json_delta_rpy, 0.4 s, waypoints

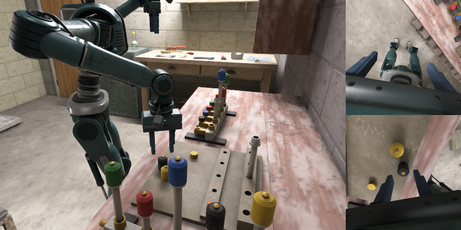R 213 -508 83, 0 1 -100, -100 6 0, 45. L 301 59 389, 0 0 -100, 0 -100 0, 110. Base. Camera 96 -1094 458, 23 89 -40, 97 -25 0

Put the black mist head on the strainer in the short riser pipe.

{"right": {"position": {"x": 0.5, "y": 1.0, "z": -45.0}, "rotation": {"roll": -0.5, "pitch": 0.5, "yaw": 0.0}}, "left": {"position": {"x": 0.2, "y": 0.4, "z": 0.2}}, "base": {"forward": 0.1, "left": 0.0, "turn_left": 0.0}}
